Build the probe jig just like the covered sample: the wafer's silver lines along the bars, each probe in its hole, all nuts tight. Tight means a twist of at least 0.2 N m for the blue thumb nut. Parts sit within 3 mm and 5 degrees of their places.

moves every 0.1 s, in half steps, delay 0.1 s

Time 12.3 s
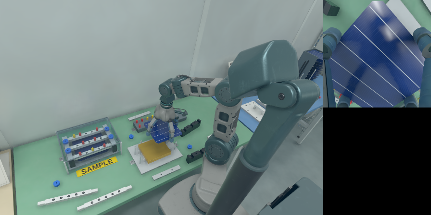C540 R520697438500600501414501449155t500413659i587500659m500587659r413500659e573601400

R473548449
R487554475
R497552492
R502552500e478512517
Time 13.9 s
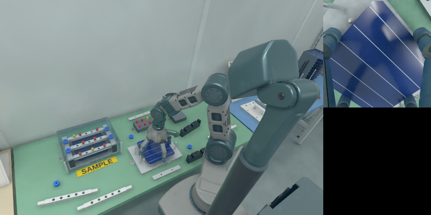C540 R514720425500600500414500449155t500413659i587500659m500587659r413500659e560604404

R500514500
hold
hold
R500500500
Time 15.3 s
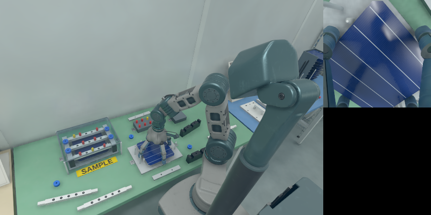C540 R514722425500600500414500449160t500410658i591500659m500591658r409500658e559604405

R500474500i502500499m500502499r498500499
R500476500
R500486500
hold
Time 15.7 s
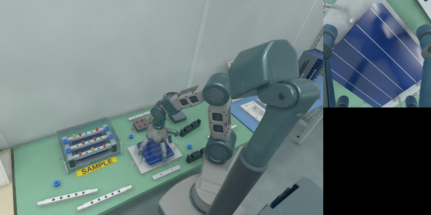C540 R514716425500600500414500449160t500407657i593500658m500593658r407500658e563603403

hold
R500480500t500506500i494500500m500494500r506500500
R500458500t500512500i488500500m500488500r512500500
R500446500t500512500i489500500m500488500r512500500
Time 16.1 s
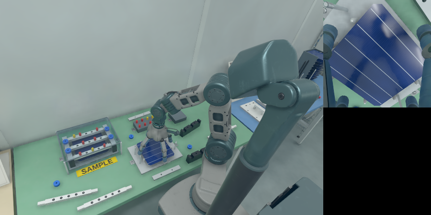C540 R514714425500600500414500449160t500411658i590500658m500590658r410500658e565602402

R500446500t500511500i489500500m500489500r511500500
R503448494500494500500t500512500i489500500m500489500r511500500
R508454485500488500500t500511500i489500500m500489500r511500500
R517474472500478498500t500511500i490500500m500489500r511500500
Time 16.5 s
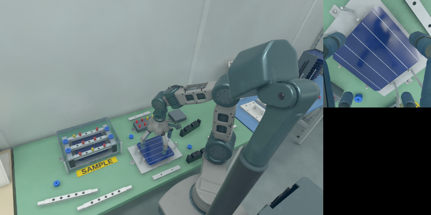C540 R514703425500600500415500448134t500424658i577500658m500578658r423500658e571601399

R521496461498470498500t500511500i490500500m500489500r511500500
R525512455498468500500t500512500i489500500m500489500r511500500
R526520452500466500500t500511500i490500500m500489500r511500500
R525522455500466500500t500512500i489500500m500489500r511500500
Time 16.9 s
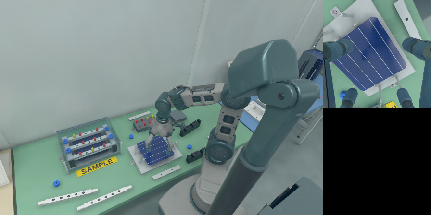C540 R518701418500600500426500432107t500439658i565500658m500565658r436500658e577600396

R525522455500466500500t500512500i489500500m500488500r511500500
R525522455500468500500t500512500i489500500m500488500r512500500
R525522455498468500500t500512500i488500500m500488500r512500500
R525522455498466498500t500513500i487500500m500487500r513500500e513502490
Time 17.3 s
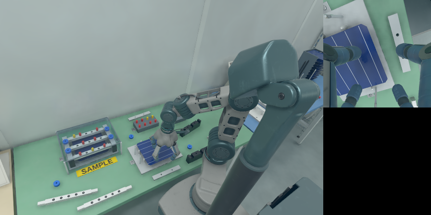C540 R524707407500600501448500415075t500456658i551500658m500549658r451500658e582600394

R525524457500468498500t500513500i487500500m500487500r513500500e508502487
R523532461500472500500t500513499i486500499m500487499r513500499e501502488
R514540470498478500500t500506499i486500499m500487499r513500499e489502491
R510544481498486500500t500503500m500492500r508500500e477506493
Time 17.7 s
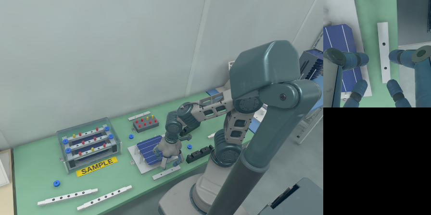C540 R528712399500600501466501406047t500470658i537500658m500536658r464500658e583600392

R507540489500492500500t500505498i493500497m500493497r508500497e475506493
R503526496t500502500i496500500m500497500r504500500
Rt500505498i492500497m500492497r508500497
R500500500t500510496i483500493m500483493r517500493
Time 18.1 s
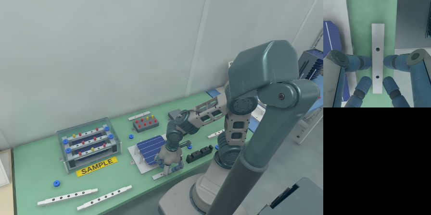C540 R530720396501600500473500404032t500475656i526500656m500526656r474500656e578601391

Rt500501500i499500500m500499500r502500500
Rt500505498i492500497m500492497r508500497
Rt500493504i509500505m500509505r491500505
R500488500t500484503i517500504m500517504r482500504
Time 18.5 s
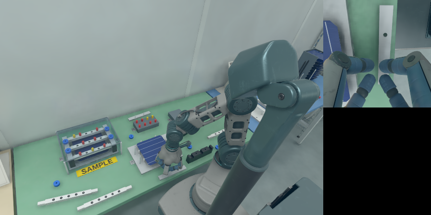C540 R530720396500600500473500404019t500480655i518500654m500519654r483500654e578601391

R500468500
R504450503r487500501
R511438509
R535444524i502500500
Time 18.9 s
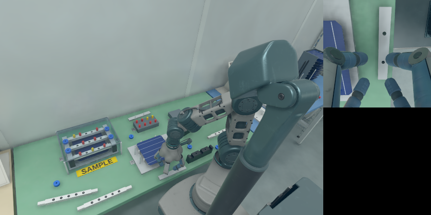C540 R530714396500600500473500404050t500465658i534500658m500534658r466500658e584600391

R568466544500498500500
R594484559e572500451
R603494566e557500439
R605496566500498500500e541500442
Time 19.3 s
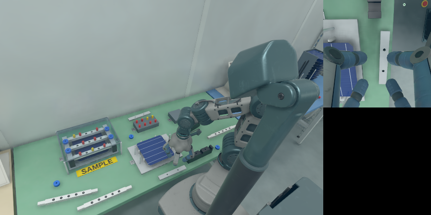C540 R542705404500600500474500404052t500464658i535500658m500535658r464500657e599600385

R603498568e529500454
R601502566500498498500e514500468
R596510563502498498500
R574524547
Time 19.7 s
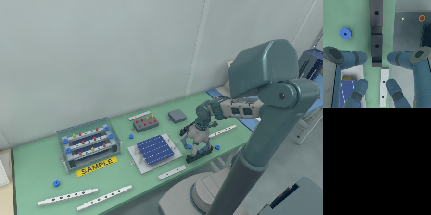C540 R567705420500600499475499403052t500464658i536500658m500535658r464500657e606600374

R540536527
R513532510
R502518504
hold
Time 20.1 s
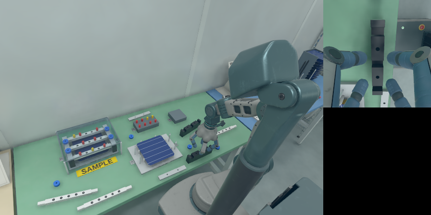C540 R575711425500600499475499403052t500464658i536500658m500535658r464500657e604600377

hold
hold
R498514498
R500530498
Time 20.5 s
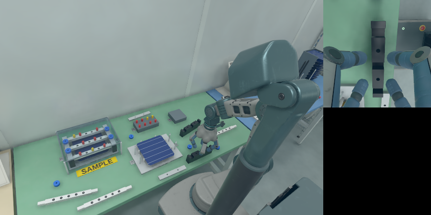C540 R575712425500600500475500403052t500464658i536500658m500535658r464500657e604600378

R500536498e484510516
R500532500e485512512
R500518498
hold
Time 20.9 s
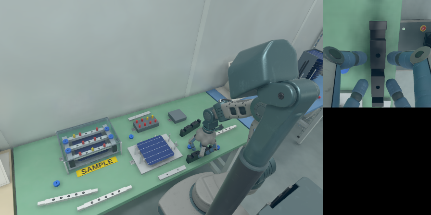C540 R575718424500600500475500403052t500464658i536500658m500535658r464500657e601602381

hold
hold
hold
Rt500506500i494500500m500494500r505500500
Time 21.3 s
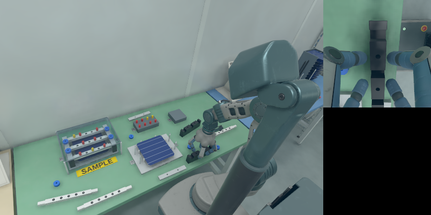C540 R575719425500600500475500403052t500464658i536500658m500535658r464500657e601602381

hold
Rt500506500m500494500
Rt500506500i494500500m500494500r505500500
Rt500506500i494500500m500499500
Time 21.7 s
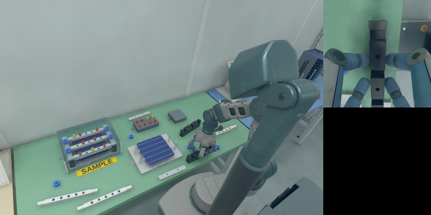C540 R575719425500600500475500403039t500471658i530500658m500530658r469500657e601602381

Rt500501499i499500499r505500500
Rt500500499i500500499r505500500
Rt500506498i493500497m500492497r504500498
Rt500512496i484500494m500484494r511500495
Rt500516494i476500490m500477490r518500491
R500490500t500516493i476500489m500477489r520500490
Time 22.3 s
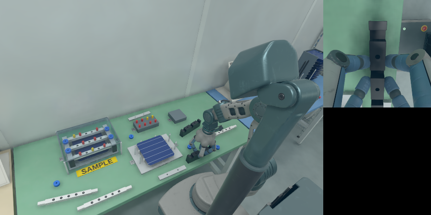C540 R575719425500600500475500403034t500474657i528500657m500528657r473500657e601602381

R500470500m500478490r519500491
R500452500
R500442500
R500440500
